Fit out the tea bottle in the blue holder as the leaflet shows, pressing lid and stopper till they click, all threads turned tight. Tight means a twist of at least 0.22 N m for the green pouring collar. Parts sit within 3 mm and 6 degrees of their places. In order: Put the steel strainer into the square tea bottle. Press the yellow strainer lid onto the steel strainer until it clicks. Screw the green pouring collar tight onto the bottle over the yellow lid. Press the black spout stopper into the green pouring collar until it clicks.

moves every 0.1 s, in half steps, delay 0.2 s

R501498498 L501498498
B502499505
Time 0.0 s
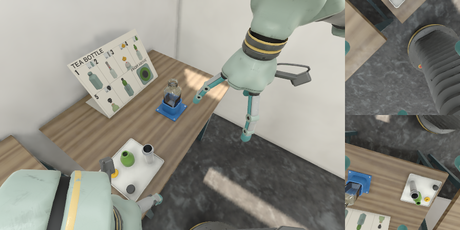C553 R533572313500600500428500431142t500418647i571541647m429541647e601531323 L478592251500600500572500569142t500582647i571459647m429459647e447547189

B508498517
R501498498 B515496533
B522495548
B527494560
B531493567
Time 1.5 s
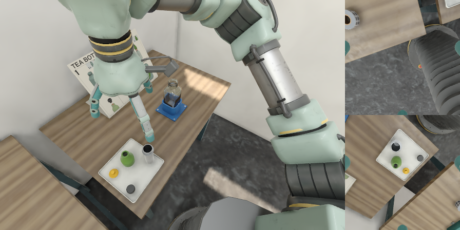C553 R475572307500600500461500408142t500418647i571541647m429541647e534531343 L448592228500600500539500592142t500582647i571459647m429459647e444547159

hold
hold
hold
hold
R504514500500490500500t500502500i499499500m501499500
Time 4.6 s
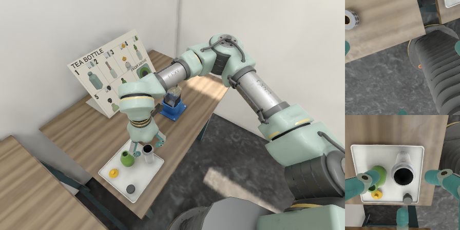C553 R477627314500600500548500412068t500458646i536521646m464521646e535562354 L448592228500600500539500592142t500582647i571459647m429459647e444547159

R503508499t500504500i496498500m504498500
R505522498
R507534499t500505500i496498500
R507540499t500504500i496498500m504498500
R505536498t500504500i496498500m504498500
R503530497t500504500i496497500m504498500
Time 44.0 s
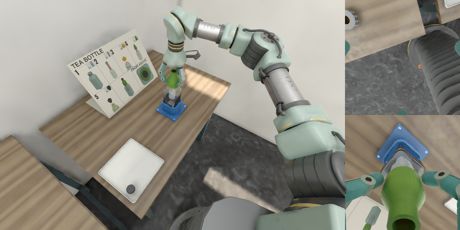C553 R500617389500600500480500402057t500464645i533519646m470518646e566562362 L448592228500600500539500592142t500582647i571459647m429459647e444547159

R501496498500364500500e493486497
R503496497502364501500m502499499
R503496497502364501500
R503498497502364501500
R502498496500364500500m502500500
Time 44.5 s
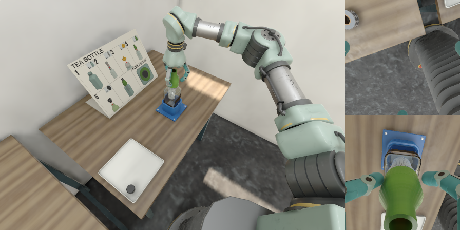C553 R500617389500600500573500431056t500463645i533519646m471518645e566559362 L448592228500600500539500592142t500582647i571459647m429459647e444547159

R501496498500364500500
R501496498500364500500
R502496496500364500500
R502496496502362501500m501500500
R502496496502362501500m499500500
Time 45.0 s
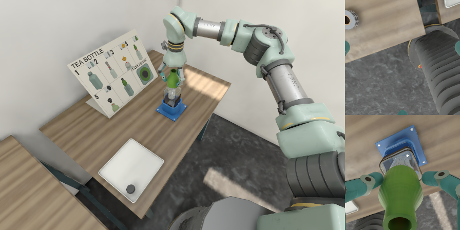C553 R500617389500600500597500525056t500463645i533519646m472518645e566558362 L448592228500600500539500592142t500582647i571459647m429459647e444547159

R502496496500370500500
R502496496500410500500
R499496497500452500500t500499501i500500501m496501501
Rm496501501
Rt500499501m496501501
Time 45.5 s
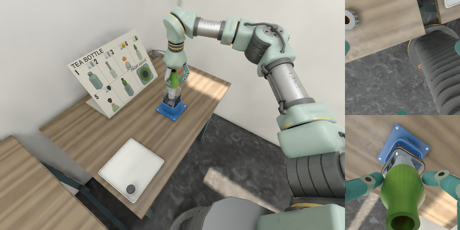C553 R500617389500600500542500591056t500463645i533519646m472518645e566557361 L448592228500600500539500592142t500582647i571459647m429459647e444547159

hold
R503496497
R503496497500504500500t500505500i495498500m504497500
R502496496500510500500
R502498496500522500500t500505500i495497500
R502498496500536500500t500499500i500500499m504498500
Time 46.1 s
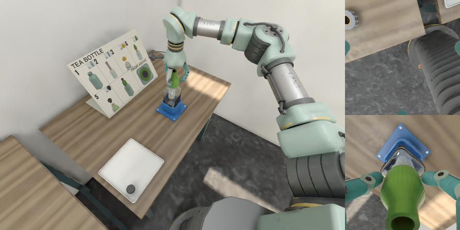C553 R500617389500600500539500592055t500465646i531518647m469518646e566557361 L448592228500600500539500592142t500582647i571459647m429459647e444547159

R502498496500562500500t500499500m504498500e492498498
R501498498500592500500t500501500i498499499m501500500
R501496498500618500500t500512497i485492496m510493496
R501496498500630500500t500522492i474485489m522486489
R503496497500634500500t500528488i467481483m530481482
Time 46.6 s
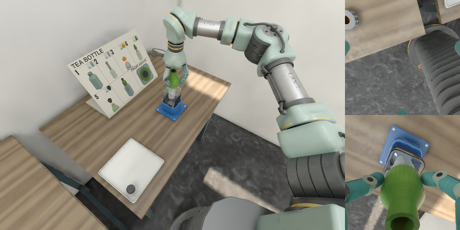C553 R500617389500600500568500574053t500464647i531517646m473517647e565557361 L448592228500600500539500592142t500582647i571459647m429459647e444547159

R502496496500636500500
R502496496500636500500i470482484
R502496496500636500500m529481483
R502496496500636500500
R502496496500636500500
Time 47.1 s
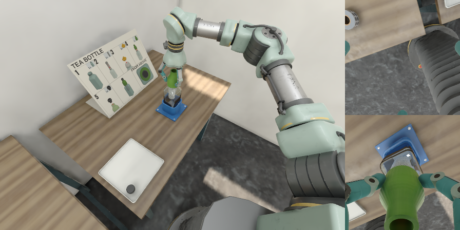C553 R500617389500600500597500474048t500467646i527516646m474516646e566559362 L448592228500600500539500592142t500582647i571459647m429459647e444547159

R503496497500636500500
R503496497500636500500
R503496497500636500500
R502496496500636500500
R503496497500636500500e491506500
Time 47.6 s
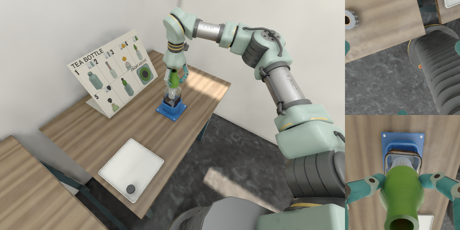C553 R500617389500600500539500408048t500467646i527516646m473516646e566561362 L448592228500600500539500592142t500582647i571459647m429459647e444547159

R503496497500636500500
R503496497500626500500
R503496497500610500500i471481484m529480483
R504496495500596500500
R503496497500588500500
